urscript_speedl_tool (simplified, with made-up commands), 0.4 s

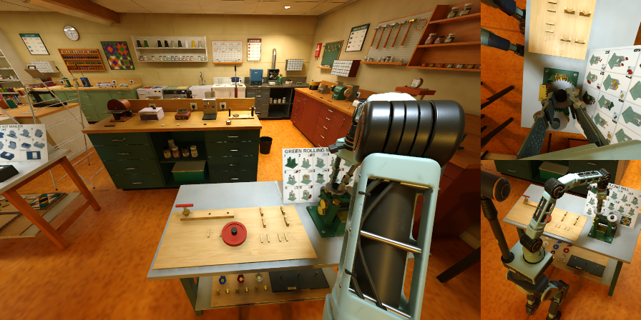R 397 429 504, -1 100 0, -45 -1 89, 27. Base. Camera 677, 0 54 84, 100 0 0

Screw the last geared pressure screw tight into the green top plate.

speedl(in_tool([-0.002, -0.002, 0.007, 0.00, 0.01, -0.03]), a=5)
rq_move(220)
set_base([0.000, 0.000, 0.000])
